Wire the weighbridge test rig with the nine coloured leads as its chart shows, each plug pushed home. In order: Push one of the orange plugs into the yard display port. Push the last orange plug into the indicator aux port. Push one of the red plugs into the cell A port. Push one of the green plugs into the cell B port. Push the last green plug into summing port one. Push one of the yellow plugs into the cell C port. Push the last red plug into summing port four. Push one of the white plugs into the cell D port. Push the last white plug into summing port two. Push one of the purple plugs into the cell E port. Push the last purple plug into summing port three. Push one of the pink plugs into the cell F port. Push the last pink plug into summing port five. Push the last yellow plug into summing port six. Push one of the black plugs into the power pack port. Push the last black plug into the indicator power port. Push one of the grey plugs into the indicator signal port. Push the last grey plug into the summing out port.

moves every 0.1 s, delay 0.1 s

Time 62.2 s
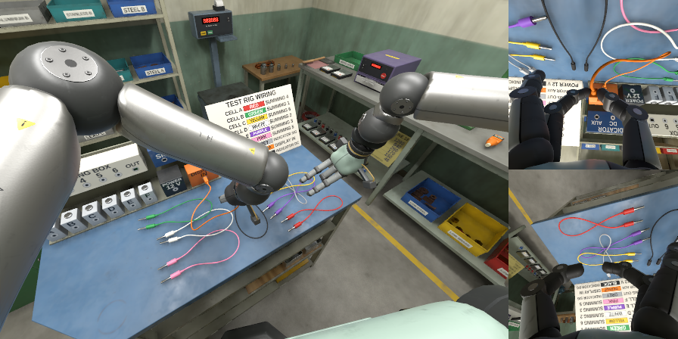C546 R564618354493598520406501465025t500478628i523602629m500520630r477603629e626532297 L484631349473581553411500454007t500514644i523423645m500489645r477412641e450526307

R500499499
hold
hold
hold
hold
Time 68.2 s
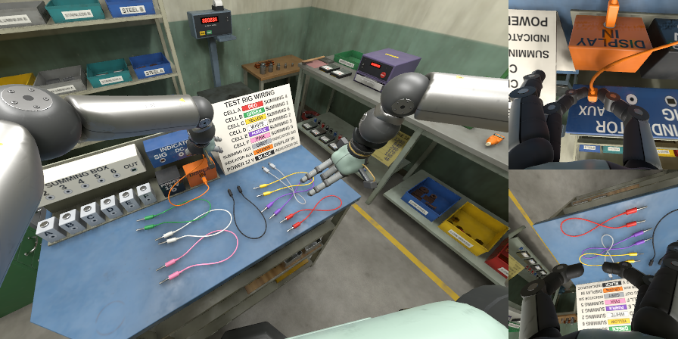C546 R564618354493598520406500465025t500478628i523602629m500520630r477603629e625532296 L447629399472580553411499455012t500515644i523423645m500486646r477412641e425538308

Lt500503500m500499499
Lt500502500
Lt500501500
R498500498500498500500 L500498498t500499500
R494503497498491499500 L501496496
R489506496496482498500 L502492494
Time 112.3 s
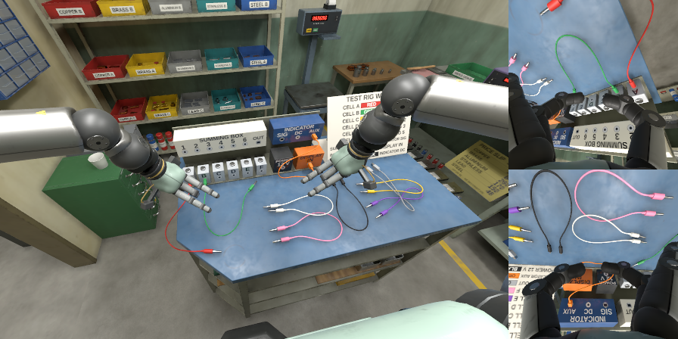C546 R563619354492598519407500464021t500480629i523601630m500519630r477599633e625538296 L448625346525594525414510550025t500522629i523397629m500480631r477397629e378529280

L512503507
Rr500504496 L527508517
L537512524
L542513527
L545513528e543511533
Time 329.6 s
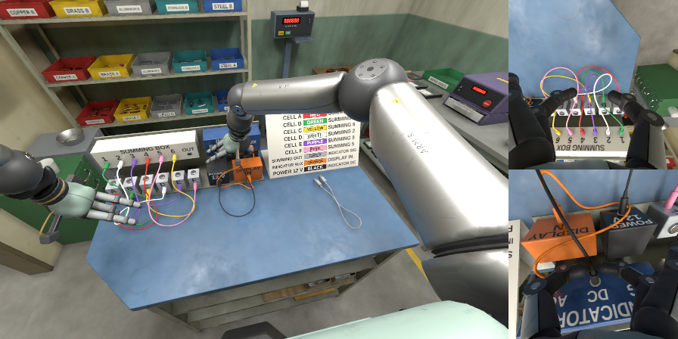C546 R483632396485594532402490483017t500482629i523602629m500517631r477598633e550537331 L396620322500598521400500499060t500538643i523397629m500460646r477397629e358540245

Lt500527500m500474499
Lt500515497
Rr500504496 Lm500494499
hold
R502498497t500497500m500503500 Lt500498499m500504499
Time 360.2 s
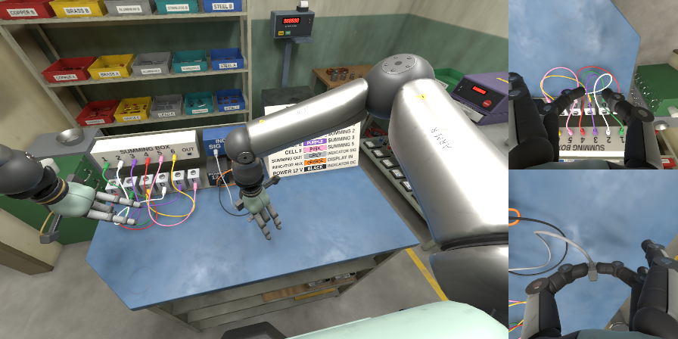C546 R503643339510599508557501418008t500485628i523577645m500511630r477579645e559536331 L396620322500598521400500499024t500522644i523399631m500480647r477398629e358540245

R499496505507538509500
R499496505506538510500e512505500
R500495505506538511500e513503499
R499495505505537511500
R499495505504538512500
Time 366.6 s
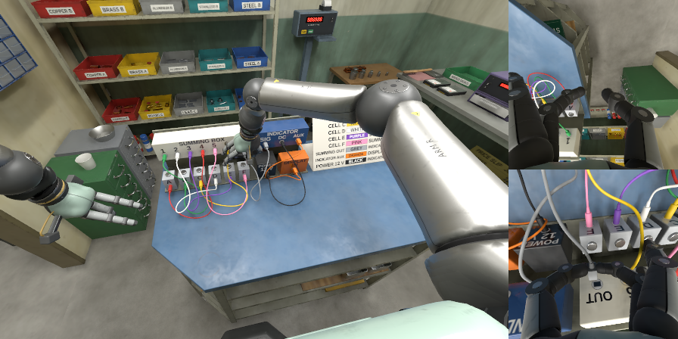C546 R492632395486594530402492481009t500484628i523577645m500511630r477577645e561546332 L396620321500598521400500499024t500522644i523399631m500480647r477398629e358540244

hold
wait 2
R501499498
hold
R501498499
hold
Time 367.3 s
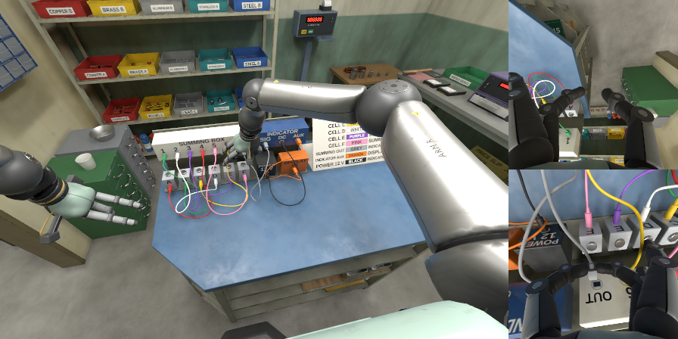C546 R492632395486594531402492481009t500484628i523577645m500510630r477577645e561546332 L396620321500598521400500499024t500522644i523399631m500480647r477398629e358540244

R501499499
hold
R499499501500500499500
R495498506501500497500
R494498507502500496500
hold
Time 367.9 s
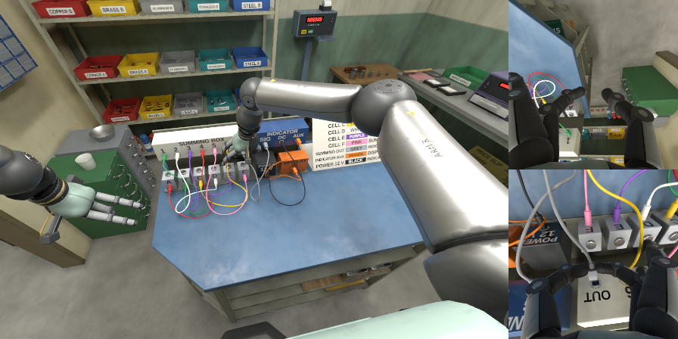C546 R490632396488594531402494481009t500484628i523577645m500510630r477577645e557546332 L396620322500598521400500499024t500522644i523399631m500480647r477398629e358540244

R501499500
hold
hold
hold
hold
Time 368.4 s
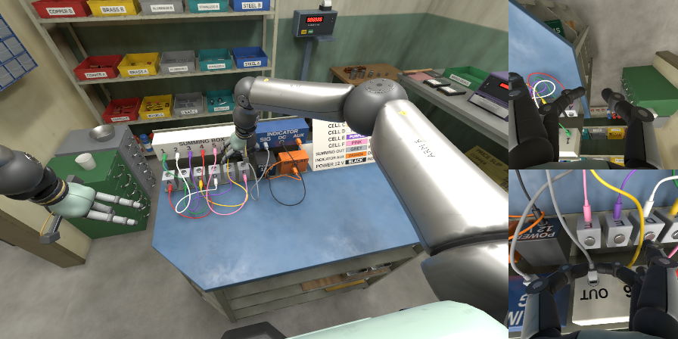C546 R490632398490594532402496481009t500484628i523577645m500510630r477577645e555546332 L396620321500598521400500499024t500522644i523399631m500480647r477398629e358540244

R501499502500501500500
R501499505
R501500506
R500499507
R500499507499499500500
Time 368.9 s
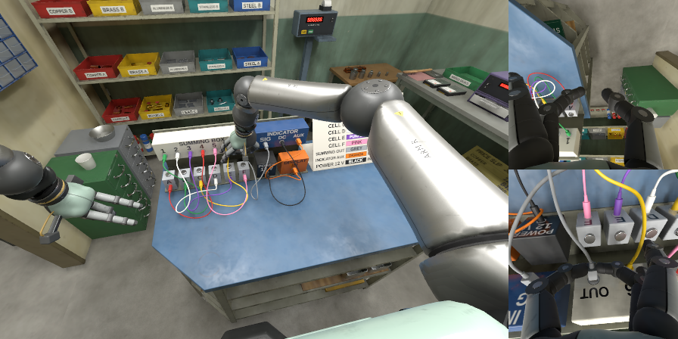C546 R490632400491594532402497482009t500484628i523577645m500510630r477577645e553546332 L396620321500598521400500499024t500522644i523399631m500480647r477398629e358540244

R500499507t500509495m500485491
R501499505t500511494i500501500m500483489
R501499504501500501500t500512493m500480487
R501499502t500514492m500478485
R501499501t500515491m500476483
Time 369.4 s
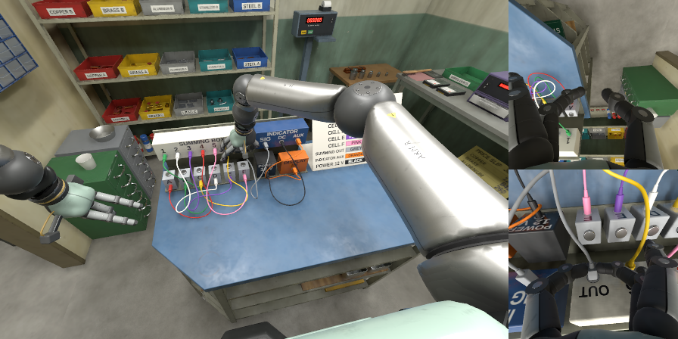C546 R489632402490594531402496480009t500485628i523578645m500510630r477577645e551547333 L396620322500598521400500499024t500522644i523399631m500480647r477398629e358540245

Rt500517490m500474481
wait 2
Rt500509495m500485491
Rt500500499m500499500
Rt500499500m500501500
Rt500499500
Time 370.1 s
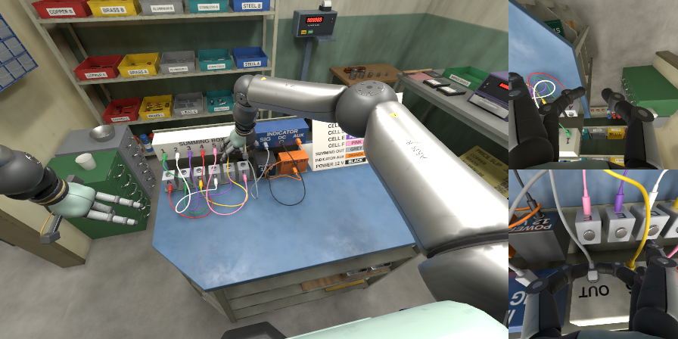C546 R489632402490594532402496480009t500484628i523578645m500511631r477577645e551547333 L396620322500598521400500499024t500522644i523399631m500480647r477398629e358540245

Rt500499500
Rt500499500m500500499
Rt500496500m500503500
hold
hold
Rt500499500
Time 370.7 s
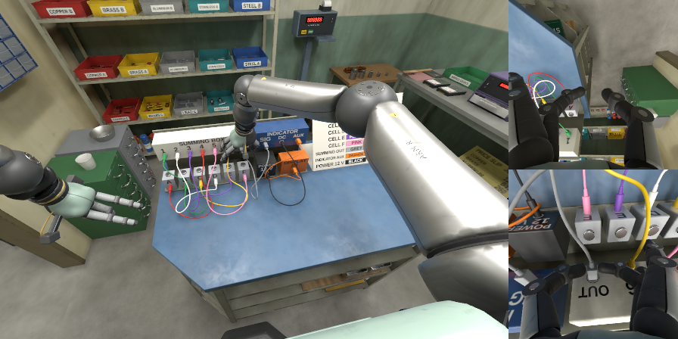C546 R489632402490594531402496480017t500480629i523578645m500515631r477577645e551547332 L396620322500598521400500499024t500522644i523399631m500480647r477398629e358540245

R502500497500502502500t500502500
R504502492500503505500
R505503490500504506500m500499500e518503501
Ri500508496m500501499r500509496e509500500
Ri500514492r500516491
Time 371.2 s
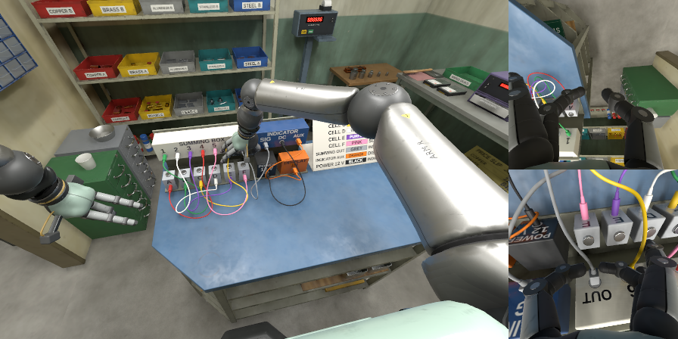C546 R490633399485594532402490484016t500481628i523578645m500515631r477577645e557548332 L396620321500598521400500499024t500522644i523399631m500480647r477398629e358540244

Ri500514492m500502500r500516491
Ri500513491r500513491
Ri500512491r500511492
Rr500509493
Ri500506495
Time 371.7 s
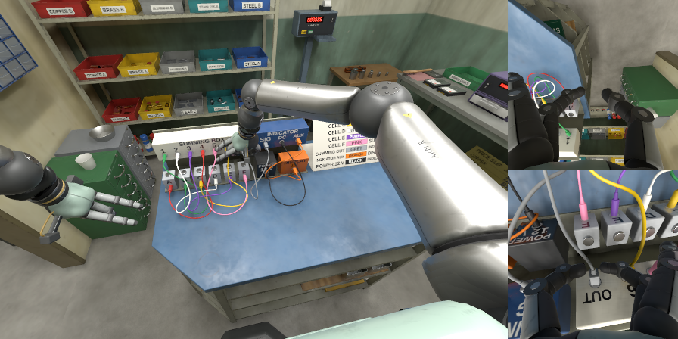C546 R490633399485594532402490484018t500482629i523598633m500517631r477599633e558547332 L396620321500598521400500499024t500522644i523399631m500480647r477398629e358540244

R501497499500499501500i500505496r500502498
Ri500505496
Ri500505496r500501499
Ri500504496r500503497
Ri500504496
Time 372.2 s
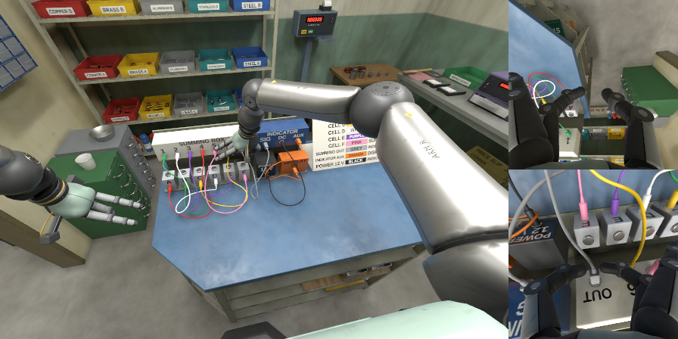C546 R490633399484593532402489483017t500482628i523602630m500517631r477600631e558547332 L396620321500598521400500499024t500522644i523399631m500480647r477398629e358540244

Ri500504496r500503497
Ri500504496m500499500r500502498
Rt500504501i500502498m500496500
Rt500505501m500495500
Ri500502498m500495500
Rt500504500m500495500
Rt500504500m500495500
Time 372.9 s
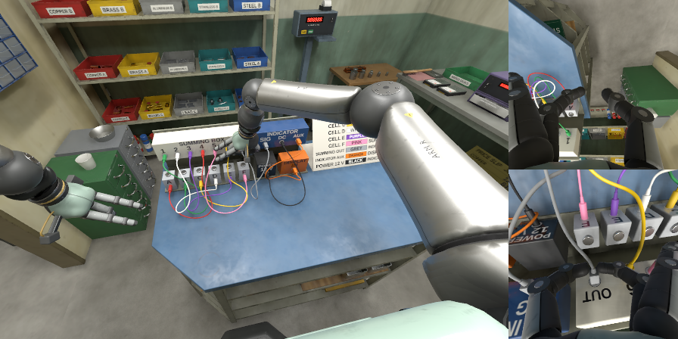C546 R490633399484593532402489483009t500486629i523600632m500512631r477600631e558547332 L396620321500598521400500499024t500522644i523399631m500480647r477398629e358540244

Rt500500499m500498499
Rt500504497i500502499m500493496r500501499
Rt500507495i500498501m500488493r500497502
Rt500508495i500495504m500487492r500494505
Ri500494505r500494505
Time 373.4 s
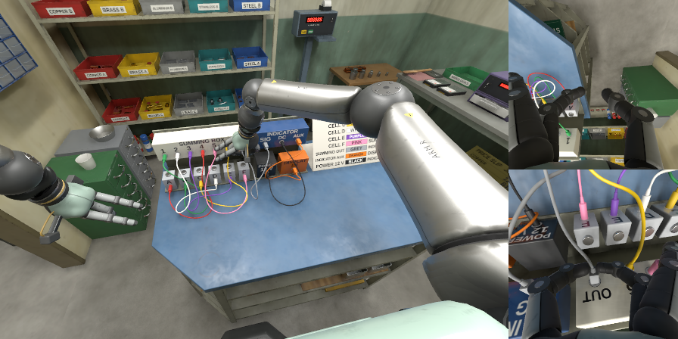C546 R490633399484593532402489483008t500486630i523598633m500511631r477597634e558547332 L396620322500598521400500499024t500522644i523399631m500480647r477398629e358540244

R501499501500498500500i500494505r500495503
R500498504500496500500i500493505r500496503
R500498507500496500500r500497502
R499498509r500495503
R499498509501499501500i500497502r500498501
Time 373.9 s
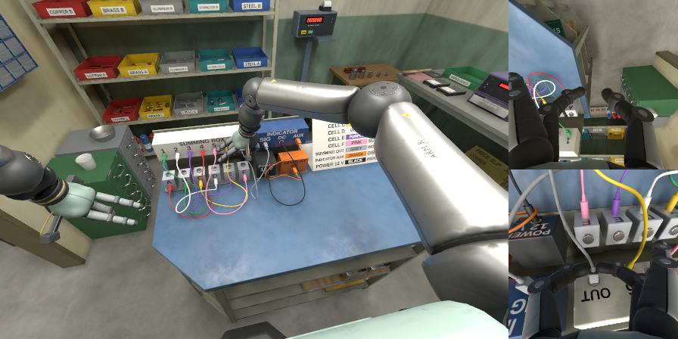C546 R490633401483594530403490478008t500486630i523589640m500511631r477590639e557547333 L396620322500598521400500499024t500522644i523399631m500480647r477398629e358540245

Ri500497502r500498501
R501499504r500497502
R502499498
R502499497
R502499497m500487493r500499500
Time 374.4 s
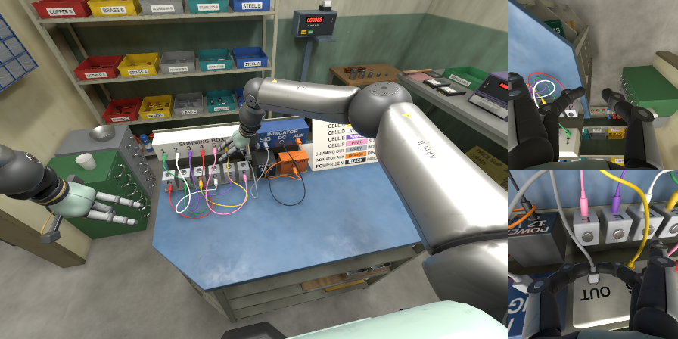C546 R490633401482593531403489478008t500486630i523586642m500511631r477585642e558547332 L396620322500598521400500499024t500522644i523399631m500480647r477398629e358540245

Rr500501499
Rt500506496m500490494r500500499
Rt500504497m500493496r500498501
Rt500502499m500497498r500499501
Rt500499500m500499500
Rm500501500
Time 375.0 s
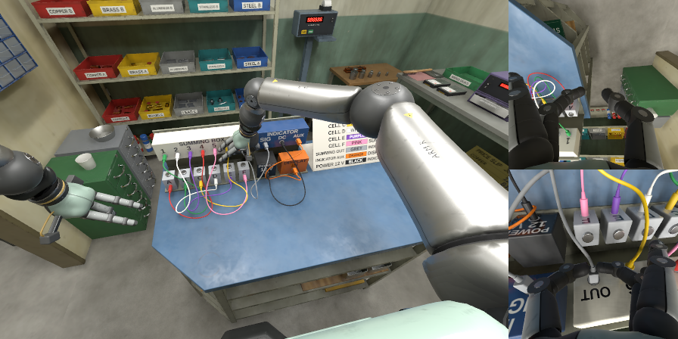C546 R490632400482593531403489478008t500486630i523586642m500511632r477584643e558547332 L396620321500598521400500499024t500522644i523399631m500480647r477398629e358540244

Rt500499500
Rt500498500m500502500
Rt500497500m500503500
Rt500496500m500505500
Ri500505496r500507496
Ri500509494m500503499r500509494
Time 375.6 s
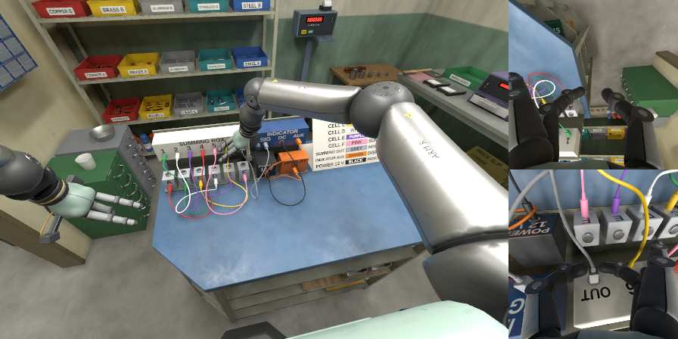C546 R490633400482593531403489478016t500482630i523586642m500515632r477584643e558547332 L396620321500598521400500499024t500522644i523399631m500480647r477398629e358540244

Rt500500499i500510493m500501499r500509494
R502500497500502500500i500510492r500511492
R503502493500505500500r500511491
R503503494500504500500r500510492
R502501497500502500500r500507494
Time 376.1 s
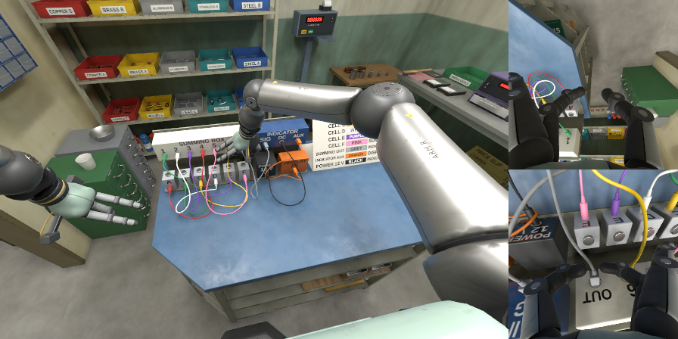C546 R490633399484593532402489482018t500482629i523596635m500517631r477596635e559547332 L396620321500598521400500499024t500522644i523399631m500480647r477398629e358540244

Ri500505496r500507494
Rr500504497
hold
Ri500504496
Ri500504496
Ri500504496
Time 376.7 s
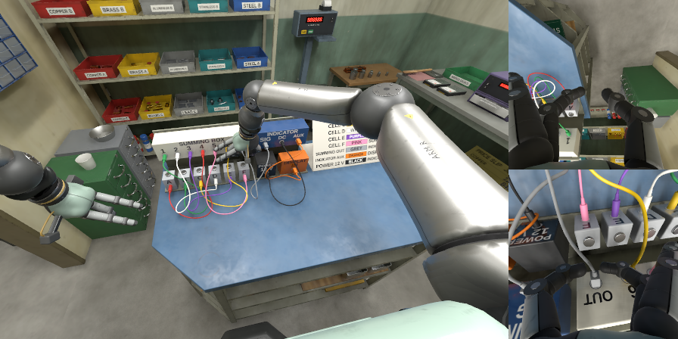C546 R490634399484593532402489483018t500482629i523599632m500517631r477602629e559548332 L396620321500598521400500499024t500522644i523399631m500480647r477398629e358540244

Ri500503497
hold
R501498500
R501497501i500503498
R501497501
Ri500504496
Ri500504496
Ri500504496
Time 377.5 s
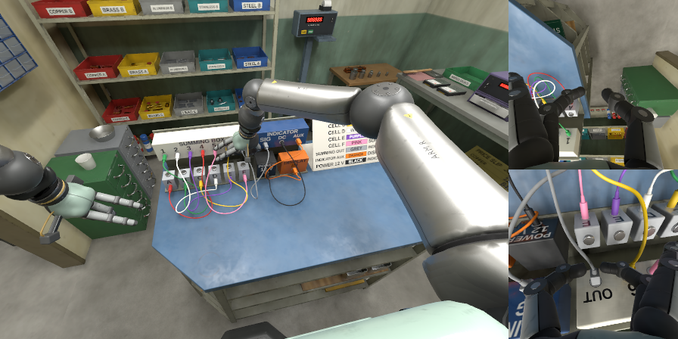C546 R490633399484593532402489483018t500482629i523600632m500517631r477603629e558547332 L396620321500598521400500499024t500522644i523399631m500480647r477398629e358540244

Ri500504496
Rt500502500i500503498m500498500
Rt500505500i500501499m500495500
Rm500495500
Rm500495500
Rt500503500m500495500
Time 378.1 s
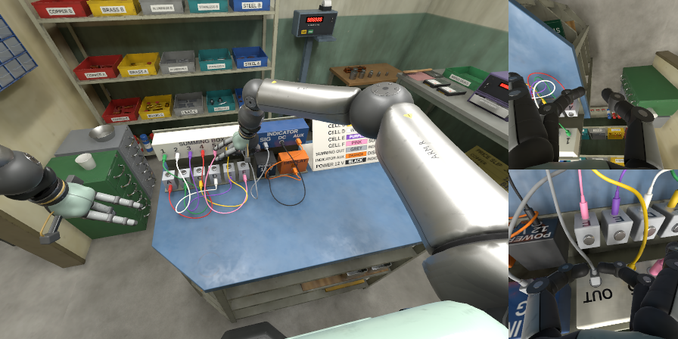C546 R490633399484593532402490483010t500485629i523601630m500513631r477603629e558547332 L396620321500598521400500499024t500522644i523399631m500480647r477398629e358540244

Rt500503500m500495500
Rt500503500m500495500
Rt500504500m500500499
Rt500502500
Rt500502498i500501500m500494497r500499501
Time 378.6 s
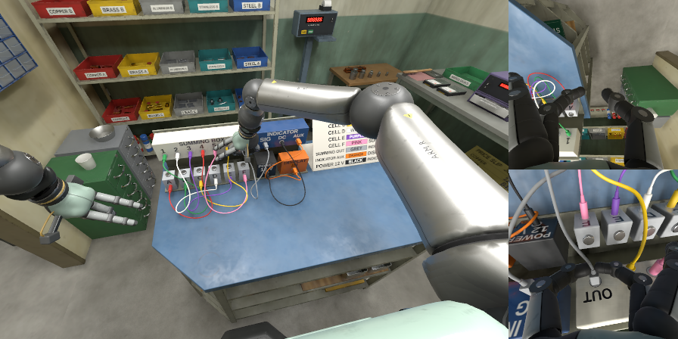C546 R490633399484593532402490483004t500489629i523601630m500510631r477603629e558547332 L396620321500598521400500499024t500522644i523399631m500480647r477398629e358540244

Rt500504497i500497503m500489495r500494505
Rt500505496i500494505m500486493
R501499500i500494505r500494505
R501499502500497500500t500506496i500494505r500494505
R501499505500495500500i500493505r500494505
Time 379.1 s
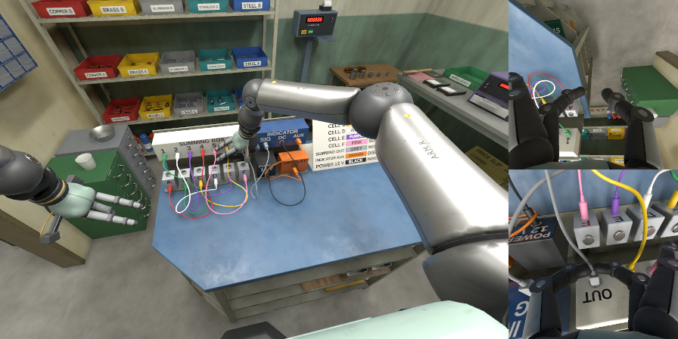C546 R490633400484593532402489482000t500489628i523596635m500507630r477597634e558548333 L396620322500598521400500499024t500522644i523399631m500480647r477398629e358540244

R501498507t500506497r500493505
R500499509
R499500508i500495503
Ri500495503r500496502
R500498507
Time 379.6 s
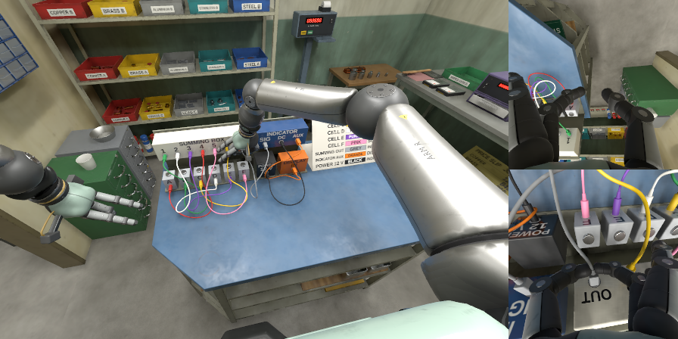C546 R489633401483594531403490478000t500489628i523588641m500507630r477589640e556548334 L395620322500598521400500499024t500522644i523399631m500480647r477398629e358540246

R500496507i500496502r500496502
R501497507r500495503
R502498507
R502498503i500497501r500496502
R502497499
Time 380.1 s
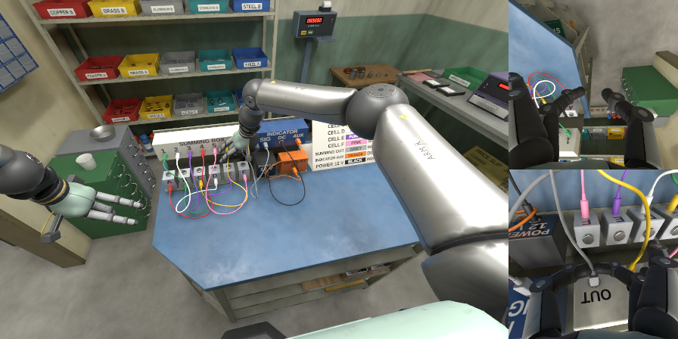C546 R490633401483594531403490478000t500489628i523583643m500507630r477582644e557548333 L396620322500598521400500499024t500522644i523399631m500480647r477398629e358540246

Ri500497501
R502498500i500497501r500499500
hold
Rr500498501
hold
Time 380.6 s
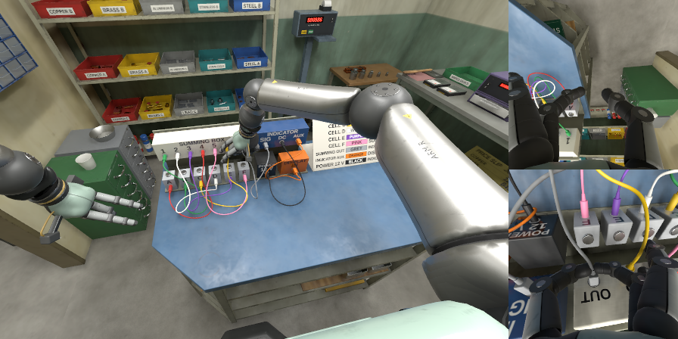C546 R490633400483593531403490478000t500489628i523578645m500507630r477579644e558548333 L396620322500598521400500499024t500522644i523399631m500480647r477398629e358540245

Rt500502498i500507497m500495496r500506497
Rt500495501i500514492m500504499r500514492
Rt500491501i500518489m500510500r500523485
Rt500491501m500511500
Rt500491501i500510493
Rt500496500i500507495m500504500
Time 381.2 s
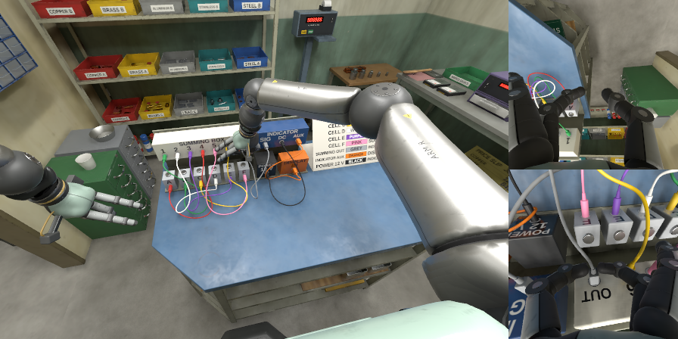C546 R490633400483593531403490478014t500483629i523594636m500515630r477599633e558548333 L396620322500598521400500499024t500522644i523399631m500480647r477398629e358540244

Rt500499500i500506495m500501500
R501498497i500505496
R502496495
R503491492i500504497
R505484486
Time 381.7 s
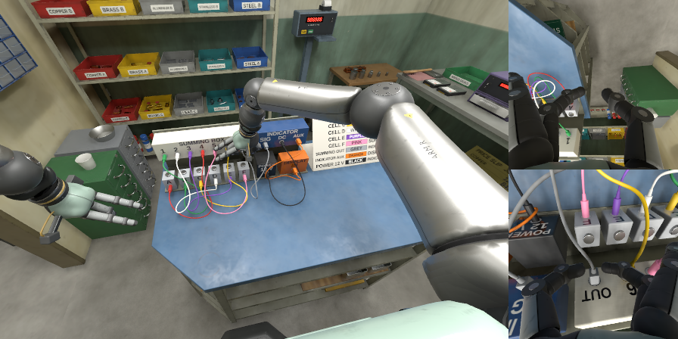C546 R490632400483594531403490479022t500480629i523602630m500519630r477601630e559547332 L396620321500598521400500499024t500522644i523399631m500480647r477398629e358540244

R509477481500499500500i500500499
R515475474500499499500e523482496
R525476468499499499500
R537483467498498498500i500502498
R548491470498497497500i500502498
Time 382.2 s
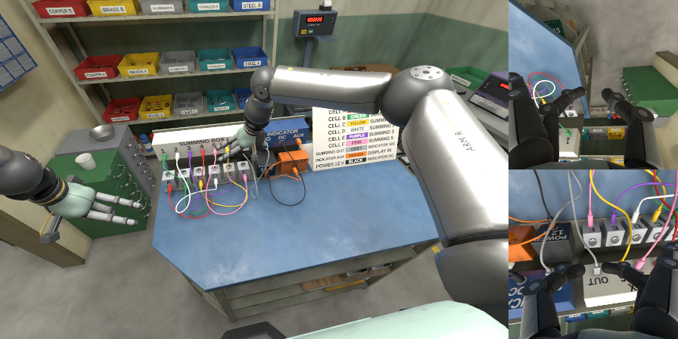C546 R496621388483594531403490477022t500480629i523600632m500519630r477601630e572539331 L396620321500598521400500499024t500522644i523399631m500480647r477398629e358540244

R554497472497497497500
R558499473497497497500
R558500473497497497500
R558500473497497496500i500502498e544499476
R558500473497496496500e541496473
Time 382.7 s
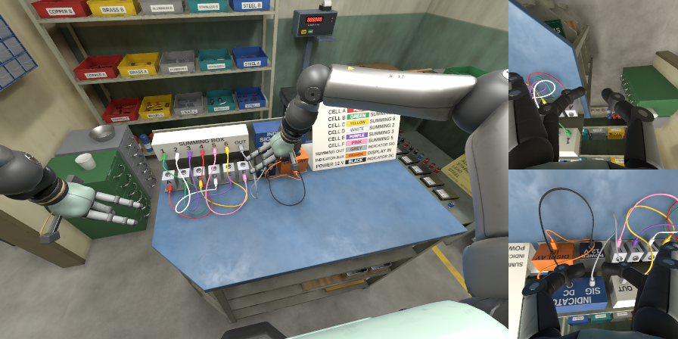C546 R524619373487595527404494472022t500480629i523598633m500519630r477601630e598539321 L395620322500598521400500499024t500522644i523399631m500480647r477398629e358540244

R557499474497496496500e539494470
R555500474497497497500i500503498e537497468
R552500476497497497500e534502468
R545499479498498497500i500504496e525499472
R535499483498498498500i500504496e520499476
